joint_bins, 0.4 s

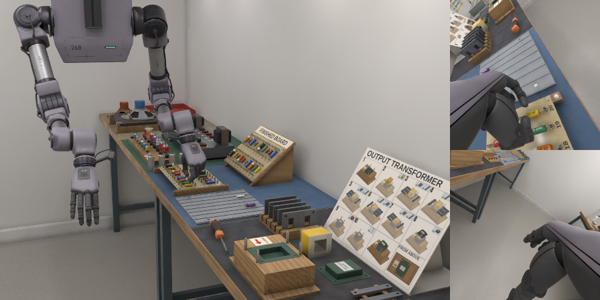R joints 26 -12 61 164 51 -172, 621 -38 901, 0 -1 -100, 100 0 0, 96, tips 15 -12 123, 26 105 124, 5 106 125, -16 106 122, -40 102 103. L joints -34 7 117 -5 -62 26, 238 319 858, -23 -6 -97, -91 -33 24, 6, tips 15 -32 108, 22 -62 110, 5 -44 67, -12 -42 59, -27 -39 54. Torso joints 606. Base. Camera 2176 -24 1516, -94 23 -27, 24 97 1

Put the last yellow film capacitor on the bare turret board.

128 128 128 128 128 128 255 128 128 128 128 128 128 128 128 128 128 128 128 128 128 128 110 151 162 118 116 174 14 128 128 128 128 128 128 128 128 131 128 129 132 128 129 132 128 128 128 128
